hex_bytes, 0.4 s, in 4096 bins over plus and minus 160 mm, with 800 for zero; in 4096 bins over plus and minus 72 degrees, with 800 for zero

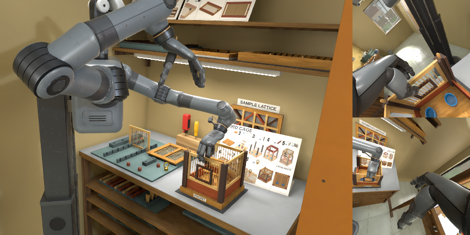R 21 147 875, 0 100 0, 98 0 21, 96, tips 17 -13 122, 29 106 123, 6 107 125, -18 107 121. L 163 541 1187, -6 100 -6, 68 9 73, 31, tips 17 -23 123, 26 -70 125, 6 -70 125, -13 -40 67. Camera 1588, 2 29 96, 100 -6 0

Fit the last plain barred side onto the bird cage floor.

80080080080080080000080080080080080080080080080080080080086C7FB655800800800AD2800800800800800800800800800800800800
